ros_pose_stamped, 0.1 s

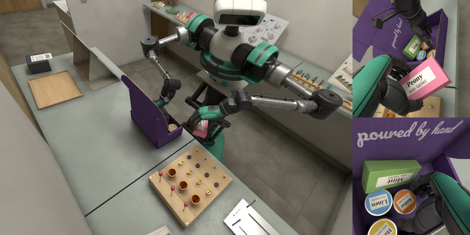R 493 8 867, -7 34 -94, 63 -71 -31, 60, tips 15 10 124, 21 85 125, 4 85 125, -12 85 122, -27 87 109. L 425 210 974, 16 1 -99, -57 82 -8, 52, tips 14 -14 125, 21 -81 126, 4 -80 125, -12 -80 121, -27 -75 109. Base. Camera 903 476 1574, -51 -45 -73, -74 67 11
right_pose: {position: {x: 0.4931, y: 0.0081, z: 0.8669}, orientation: {x: -0.925, y: -0.337, z: -0.026, w: 0.175}}
right_gripper: {position: 0.0599}
right_thumb: {thumb_x: 0.0152, thumb_y: 0.0097, thumb_z: 0.1245}
right_index: {index_x: 0.0207, index_y: 0.0846, index_z: 0.1252}
right_middle: {middle_x: 0.0040, middle_y: 0.0846, middle_z: 0.1248}
right_ring: {ring_x: -0.0121, ring_y: 0.0852, ring_z: 0.1217}
right_little: {little_x: -0.0273, little_y: 0.0866, little_z: 0.1089}
left_pose: {position: {x: 0.4249, y: 0.2098, z: 0.9738}, orientation: {x: -0.301, y: 0.951, z: -0.020, w: 0.076}}
left_gripper: {position: 0.0520}
left_thumb: {thumb_x: 0.0144, thumb_y: -0.0136, thumb_z: 0.1245}
left_index: {index_x: 0.0209, index_y: -0.0806, index_z: 0.1255}
left_middle: {middle_x: 0.0039, middle_y: -0.0805, middle_z: 0.1252}
left_ring: {ring_x: -0.0122, ring_y: -0.0801, ring_z: 0.1214}
left_little: {little_x: -0.0273, little_y: -0.0750, little_z: 0.1091}
base: {forward: 0.0000, left: 0.0000, turn_left: 0.000}

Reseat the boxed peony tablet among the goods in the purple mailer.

right_pose: {position: {x: 0.4860, y: 0.0162, z: 0.8664}, orientation: {x: -0.911, y: -0.377, z: -0.014, w: 0.167}}
right_gripper: {position: 0.0597}
right_thumb: {thumb_x: 0.0153, thumb_y: 0.0097, thumb_z: 0.1245}
right_index: {index_x: 0.0207, index_y: 0.0843, index_z: 0.1252}
right_middle: {middle_x: 0.0041, middle_y: 0.0847, middle_z: 0.1248}
right_ring: {ring_x: -0.0121, ring_y: 0.0857, ring_z: 0.1217}
left_pose: {position: {x: 0.4247, y: 0.2098, z: 0.9741}, orientation: {x: -0.301, y: 0.951, z: -0.020, w: 0.076}}
left_gripper: {position: 0.0372}
left_thumb: {thumb_x: 0.0158, thumb_y: -0.0526, thumb_z: 0.1135}
left_index: {index_x: 0.0204, index_y: -0.0586, index_z: 0.1215}
left_middle: {middle_x: 0.0040, middle_y: -0.0668, middle_z: 0.1225}
left_ring: {ring_x: -0.0125, ring_y: -0.0751, ring_z: 0.1209}
left_little: {little_x: -0.0272, little_y: -0.0745, little_z: 0.1091}
base: {forward: 0.0002, left: 0.0000, turn_left: 0.000}
